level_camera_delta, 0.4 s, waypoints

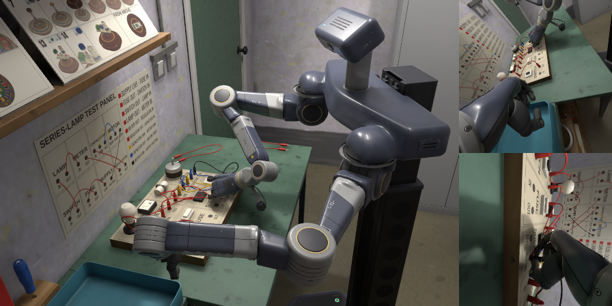R -73 828 1152, -22 69 69, -96 0 -30, 0, tips 16 36 106, 19 59 107, 6 43 69, -10 41 61, -21 40 55. L -163 715 695, 0 100 0, 4 0 -100, 10, tips 18 -30 106, 18 -65 108, 6 -44 75, -10 -40 66, -21 -39 59. Base. Camera 874, -2 50 87, 100 5 0

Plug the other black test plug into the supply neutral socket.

R504486492499500499513t501491501i498507500m500501505r500500503l500500505 L500500500500500501501t500501500i500500500m500501501r500500500l500500500 B500500500
